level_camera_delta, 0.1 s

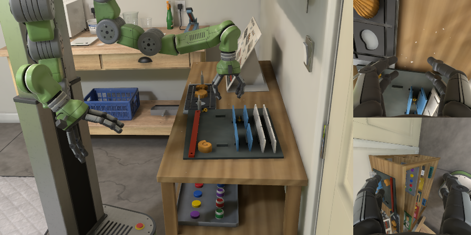R -254 511 965, 60 80 -2, -80 60 -1, 126, tips 18 -74 147, 18 74 147, -18 74 147, -18 -74 147. L 177 574 1435, 0 100 0, 100 0 4, 62, tips 19 39 146, 18 -39 146, -18 -39 146, -18 39 146. Base. Camera 640, -3 42 91, 100 6 0

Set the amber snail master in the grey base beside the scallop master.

R500500500500500500500i500500500 L507527492500513500501t500500500i500500500m500500500
